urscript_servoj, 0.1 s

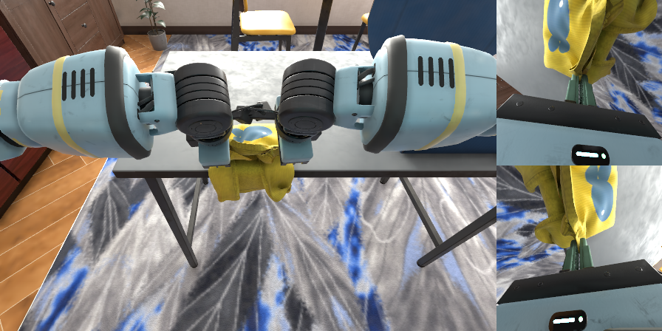R joints 128 25 -98 103 65 -79 -12, 587 -76 65, 47 0 -88, 88 8 47, 5. L joints 123 23 -91 102 62 -84 -4, 582 57 62, 47 0 -88, -88 -7 -47, 4. Torso joints 304. Base. Head 0 49. Camera 224 0 422, 66 0 -75, 0 -100 0
servoj([2.2420, 0.4425, -1.7021, 1.8042, 1.1319, -1.3747, -0.2149]) # right
rq_move(245) # right
servoj([2.1478, 0.3990, -1.5948, 1.7863, 1.0734, -1.4638, -0.0777]) # left
rq_move(245) # left
set_torso([0.304])
set_base([0.000, 0.000, 0.0000])
set_head([-0.0015, 0.8516])

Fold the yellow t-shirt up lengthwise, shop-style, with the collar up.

servoj([2.2420, 0.4428, -1.7024, 1.8053, 1.1298, -1.3743, -0.2137]) # right
rq_move(249) # right
servoj([2.1477, 0.3990, -1.5953, 1.7872, 1.0714, -1.4638, -0.0764]) # left
rq_move(249) # left
